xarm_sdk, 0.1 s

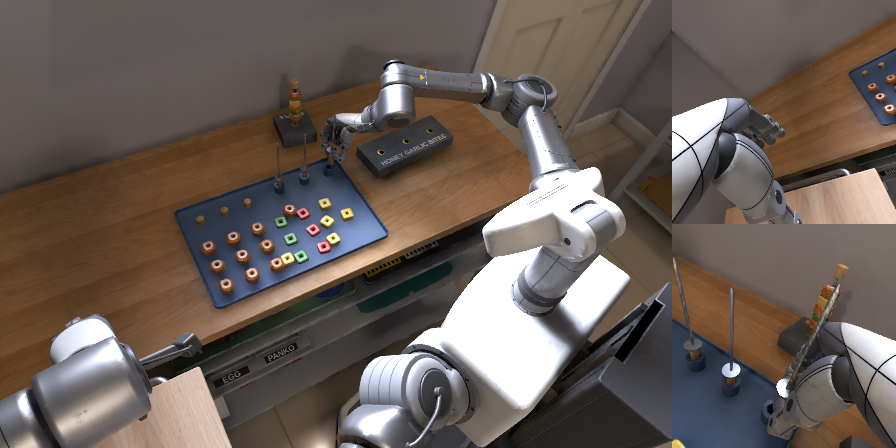R 636 -151 70, 2 34 -94, 100 -5 0, 0, tips 18 39 122, 19 62 123, 7 47 72, -11 44 64. L 359 505 324, 0 0 -100, -100 0 0, 104, tips 9 10 133, 25 -112 135, 6 -113 135, -11 -113 131. Camera 33 485 967, 39 -45 -80, -69 -72 6
right.set_servo_cartesian([635.9, -151.3, 69.8, 179.7, -20.2, 87.1])
right.set_gripper_position(0)
right.move_thumb(17.8, 38.9, 121.8)
right.move_index(18.9, 61.7, 123.4)
right.move_middle(6.8, 47.0, 72.2)
right.move_ring(-10.8, 43.9, 64.1)
left.set_servo_cartesian([359.5, 505.0, 323.6, 179.9, -0.1, -90.0])
left.set_gripper_position(850)
left.move_thumb(8.8, 10.0, 133.1)
left.move_index(24.9, -112.5, 134.8)
left.move_middle(6.5, -112.6, 135.3)
left.move_ring(-11.3, -113.3, 131.3)

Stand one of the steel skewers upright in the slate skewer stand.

right.set_servo_cartesian([626.0, -179.3, 89.1, 179.8, -20.2, 87.1])
right.move_thumb(18.6, 47.2, 119.2)
right.move_index(21.0, 53.1, 119.6)
right.move_middle(6.8, 47.0, 69.2)
right.move_ring(-10.8, 44.9, 61.1)
left.set_servo_cartesian([359.4, 505.1, 323.6, 180.0, 0.0, -90.0])
